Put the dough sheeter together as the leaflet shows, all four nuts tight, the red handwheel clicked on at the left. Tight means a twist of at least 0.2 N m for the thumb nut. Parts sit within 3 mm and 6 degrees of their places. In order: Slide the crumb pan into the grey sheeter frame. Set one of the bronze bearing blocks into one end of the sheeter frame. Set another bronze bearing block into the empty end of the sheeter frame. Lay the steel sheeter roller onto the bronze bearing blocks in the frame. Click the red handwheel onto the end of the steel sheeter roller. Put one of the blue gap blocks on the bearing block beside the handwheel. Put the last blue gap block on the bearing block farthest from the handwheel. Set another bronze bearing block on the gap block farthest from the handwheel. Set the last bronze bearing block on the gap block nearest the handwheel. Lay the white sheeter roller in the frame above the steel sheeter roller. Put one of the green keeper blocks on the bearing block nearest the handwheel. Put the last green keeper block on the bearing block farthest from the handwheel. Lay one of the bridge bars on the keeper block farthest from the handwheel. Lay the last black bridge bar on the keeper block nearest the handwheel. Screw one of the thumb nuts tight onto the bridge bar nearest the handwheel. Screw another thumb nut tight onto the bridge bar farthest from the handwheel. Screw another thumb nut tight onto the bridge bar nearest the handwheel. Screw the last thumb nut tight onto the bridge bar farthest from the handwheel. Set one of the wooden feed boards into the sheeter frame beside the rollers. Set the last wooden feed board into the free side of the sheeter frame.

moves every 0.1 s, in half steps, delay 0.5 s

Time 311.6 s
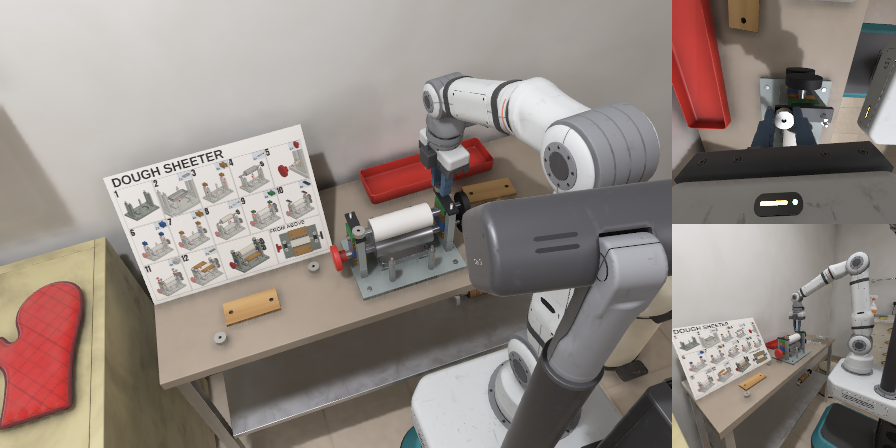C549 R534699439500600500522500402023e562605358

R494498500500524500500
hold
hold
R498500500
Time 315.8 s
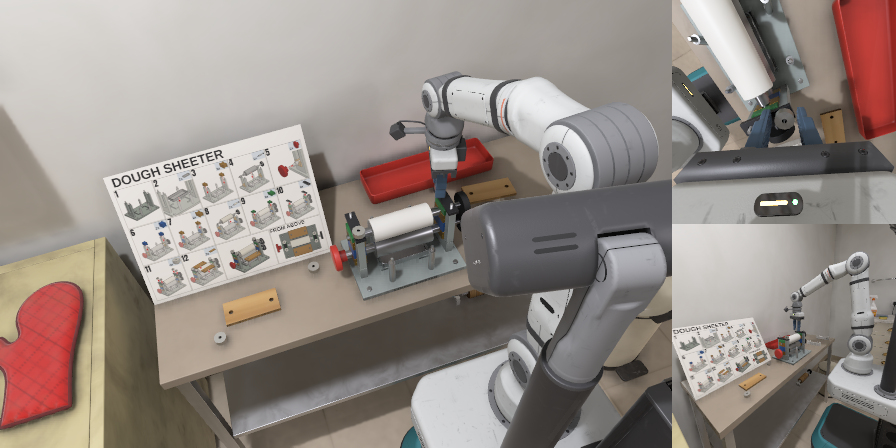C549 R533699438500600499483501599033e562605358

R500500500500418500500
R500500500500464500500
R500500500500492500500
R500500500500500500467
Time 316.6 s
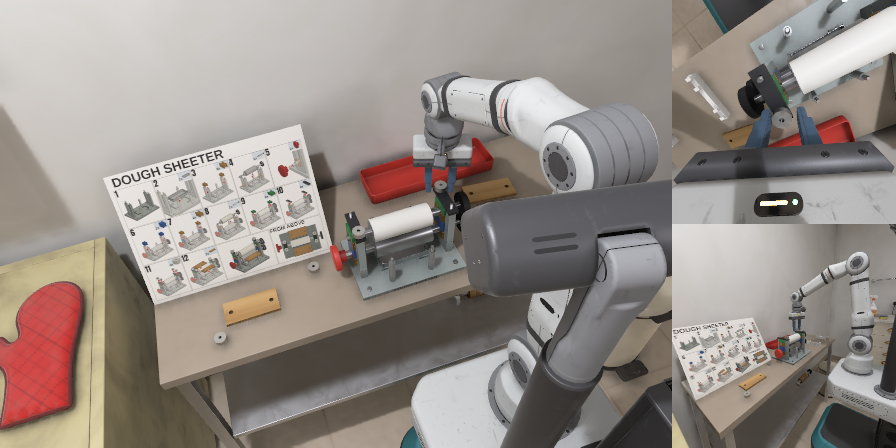C549 R533699438500600499400500509033e562605358

hold
R496498502500544500500
R496498502500588500500
R496498502500604500500
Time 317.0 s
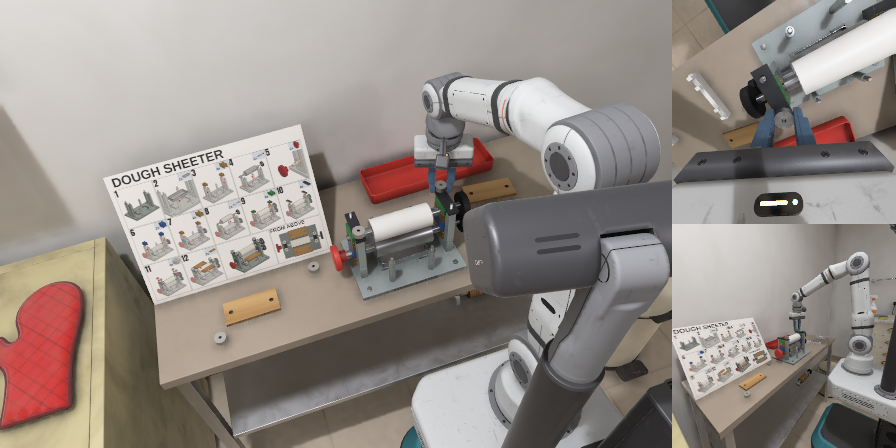C549 R533699438500600499400500509023e562605358

R496498502500604500500
R496498502500604500500
R498498500500606500500
R498498500500606500500
R498498500500606500500
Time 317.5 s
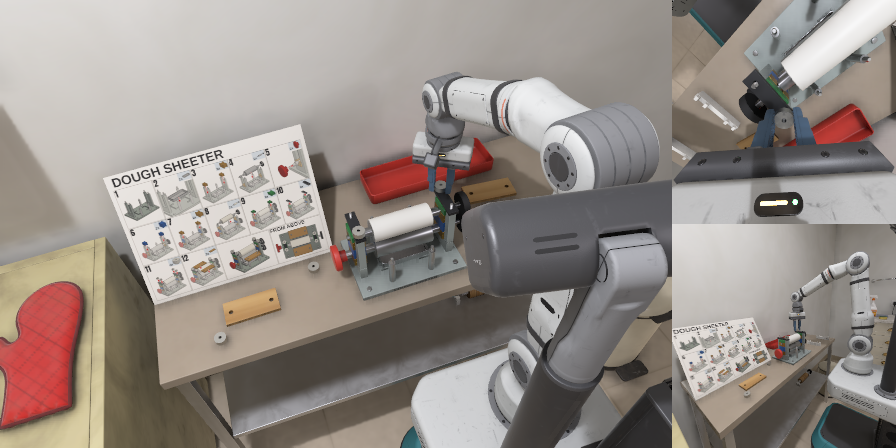C549 R533699438500600499408500539023e562605358

R498498500500606500500
R498498498500604500500
R498498498500604500500
R498498498500606500500
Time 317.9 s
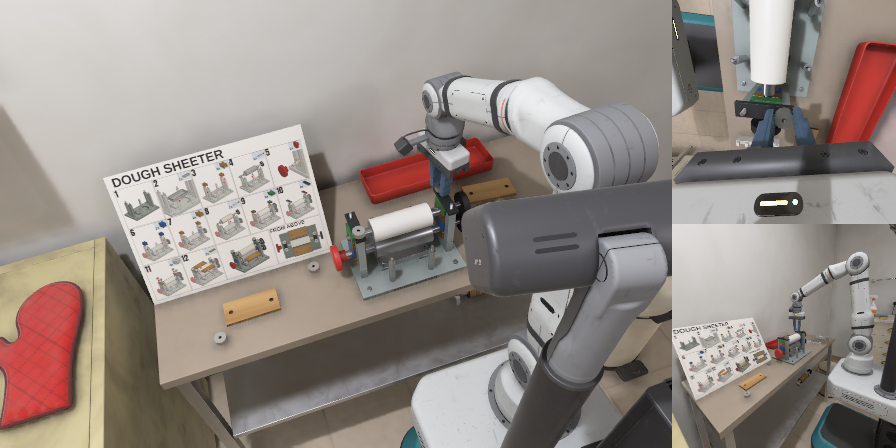C549 R533699438500600499462501593023e562605358

R498498498500606500500
R496498496500606500500
R496498496500606500500
R496498496498606500500
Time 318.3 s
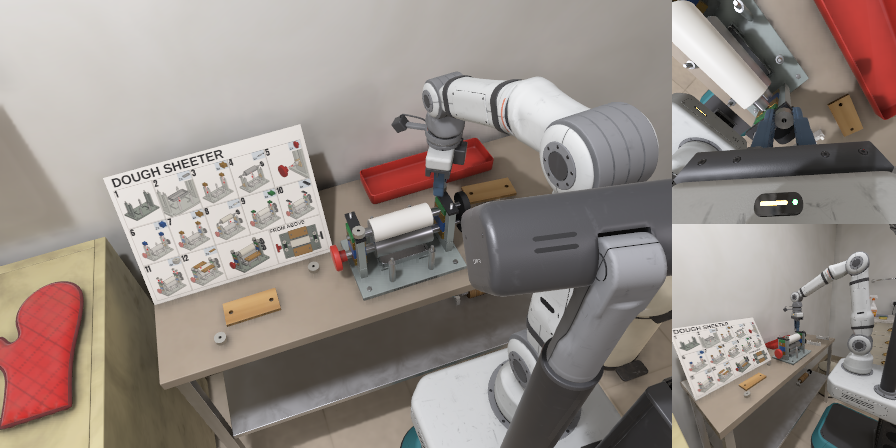C549 R533699439500600499547501588023e562605358

R496498496498606500500
R494498496498604500500
R494498496498604500500
R494498496498606500500
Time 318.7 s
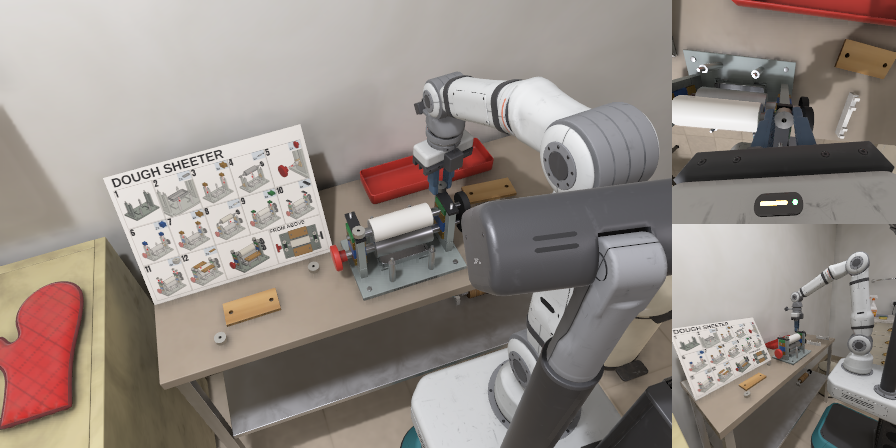C549 R533699439500600500596500529023e562605358

R494498496500606500500
R492498497500602502500
R492498497500586502500
R492498497500568502500
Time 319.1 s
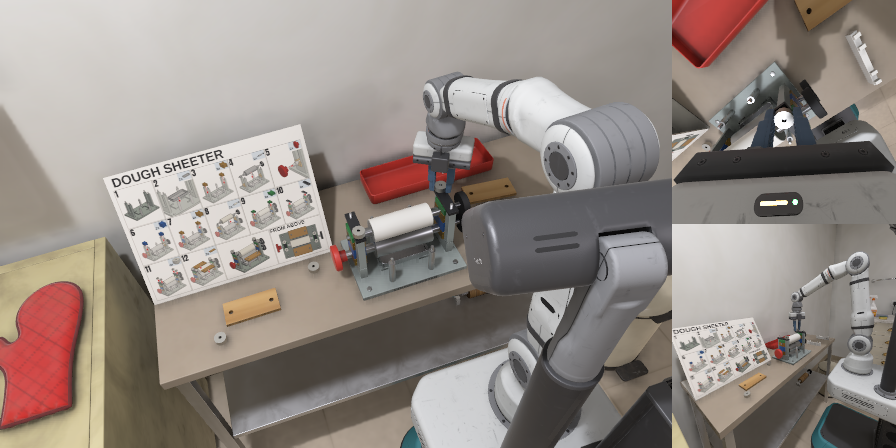C549 R534699439500600500593500462023e562605358

R492498497500560502500
R492498497500558502500
R492498499500558502500
R492498499500558502500
